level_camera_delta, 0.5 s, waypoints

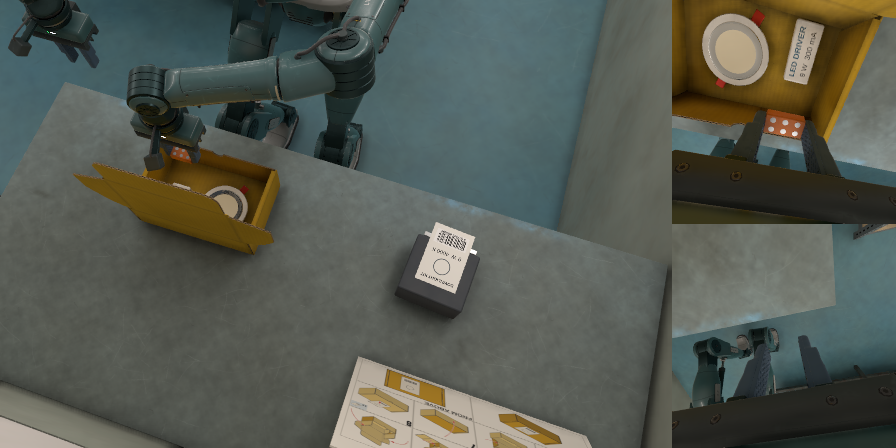R -492 956 668, 0 100 0, -96 0 29, 34. L -285 970 473, -1 100 0, -96 -1 29, 41. Base. Camera 1080, 0 95 32, 100 0 0

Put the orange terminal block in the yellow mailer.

R500500500 L500569499500500500495 B500500500
